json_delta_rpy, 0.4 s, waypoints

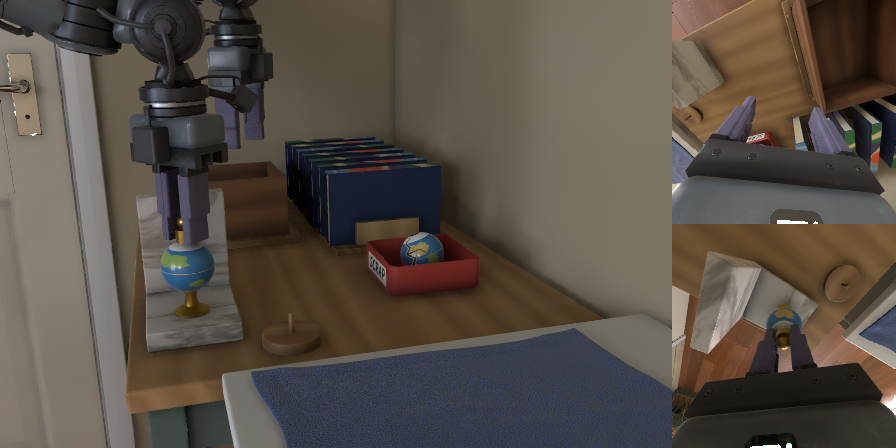R 273 53 118, 0 0 -100, 96 -28 -1, 21. L 222 309 181, 0 0 -100, -4 100 0, 76. Base. Camera 650 -561 312, -31 91 -27, 95 31 -2

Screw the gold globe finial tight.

{"right": {"position": {"x": -0.1, "y": 0.2, "z": 0.1}, "rotation": {"roll": -0.4, "pitch": -0.3, "yaw": -10.5}, "grip": 0.35}, "left": {"position": {"x": 0.2, "y": 0.4, "z": 0.1}, "rotation": {"roll": 0.0, "pitch": -0.1, "yaw": 0.0}}, "base": {"forward": -0.1, "left": -0.1, "turn_left": 0.0}}
